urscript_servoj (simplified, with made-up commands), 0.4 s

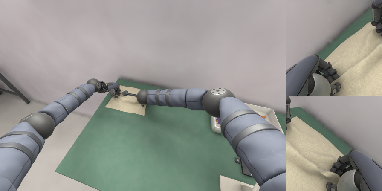R joints 72 6 -110 63 37 -57 99, 645 -2 16, 6 5 -100, 98 -21 5, 21, tips 15 29 124, 21 65 125, 4 65 125, -13 65 122, -28 67 109. L joints 56 24 -65 47 76 -36 -17, 707 177 15, 4 -10 -99, -88 48 -9, 5, tips 16 -39 123, 21 -59 126, 4 -59 125, -13 -60 121, -28 -61 109. Torso joints 801. Base. Head 0 48. Camera 127 0 661, 67 0 -74, 0 -100 0
right: servoj([1.2617, 0.1009, -1.9116, 1.1019, 0.6456, -1.0012, 1.7306])
right: rq_move(200)
right: set_thumb([0.015, 0.029, 0.124])
right: set_index([0.021, 0.065, 0.125])
right: set_middle([0.004, 0.065, 0.125])
right: set_ring([-0.013, 0.065, 0.122])
right: set_little([-0.028, 0.067, 0.109])
left: servoj([0.9692, 0.4232, -1.1314, 0.8255, 1.3318, -0.6198, -0.2973])
left: rq_move(241)
left: set_thumb([0.016, -0.039, 0.123])
left: set_index([0.021, -0.059, 0.126])
left: set_middle([0.004, -0.059, 0.125])
left: set_ring([-0.013, -0.060, 0.121])
left: set_little([-0.028, -0.061, 0.109])
set_torso([0.801])
set_base([0.000, 0.000, 0.0000])
set_head([-0.0003, 0.8392])

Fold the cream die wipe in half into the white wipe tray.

right: servoj([1.2677, 0.1053, -1.9085, 1.1136, 0.6464, -1.0095, 1.7302])
right: rq_move(231)
right: set_thumb([0.015, 0.034, 0.124])
right: set_index([0.021, 0.059, 0.125])
right: set_middle([0.004, 0.060, 0.125])
right: set_ring([-0.013, 0.059, 0.122])
right: set_little([-0.028, 0.061, 0.109])
left: servoj([0.9674, 0.4346, -1.1341, 0.8451, 1.3216, -0.6262, -0.2808])
left: rq_move(250)
left: set_thumb([0.016, -0.045, 0.121])
left: set_index([0.021, -0.052, 0.123])
left: set_middle([0.004, -0.056, 0.124])
left: set_ring([-0.013, -0.054, 0.121])
left: set_little([-0.028, -0.055, 0.109])
set_base([0.000, 0.000, -0.0002])
